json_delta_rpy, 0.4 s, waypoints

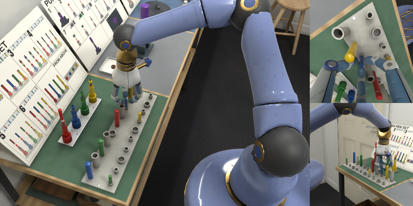R 502 -196 60, 0 0 -100, -50 86 0, 19, tips 0 -17 146, 16 9 146, -15 9 146. Base. Camera 257 420 801, 15 -64 -75, -95 -31 7

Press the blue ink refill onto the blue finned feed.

{"arm": {"position": {"x": 0.0, "y": 0.8, "z": -8.4}, "rotation": {"roll": -0.2, "pitch": -0.1, "yaw": 0.0}, "thumb": {"thumb_x": 0.0, "thumb_y": 0.8, "thumb_z": 0.0}, "index": {"index_x": -0.1, "index_y": -0.1, "index_z": 0.0}, "middle": {"middle_x": 0.5, "middle_y": -0.4, "middle_z": 0.1}}, "base": {"forward": -0.1, "left": 0.0, "turn_left": 0.0}}
